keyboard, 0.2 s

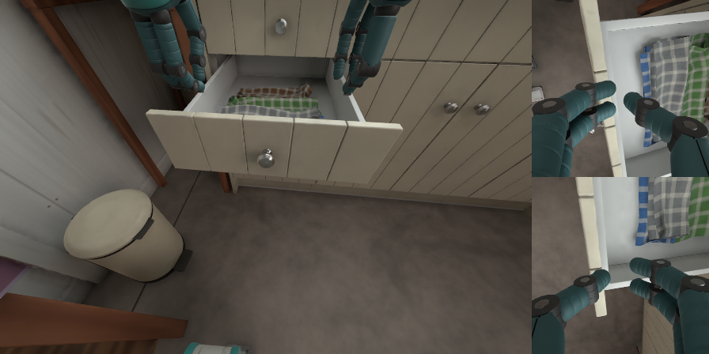R 124 99 287, 3 97 23, 9 -23 97, 18, tips 0 -18 145, 12 17 146, -12 17 147. L -112 104 302, 3 97 25, 26 -25 93, 7, tips 0 12 146, 12 -12 147, -12 -12 147. Base. Head 7 49. Camera 895, 0 75 66, 100 0 0

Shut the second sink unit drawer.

R> d11 r5 s2 x1 L> d2 f1 s7 i1 e7 j2 x7 thumb 0 -3 0 index 0 2 -1 middle 0 2 0
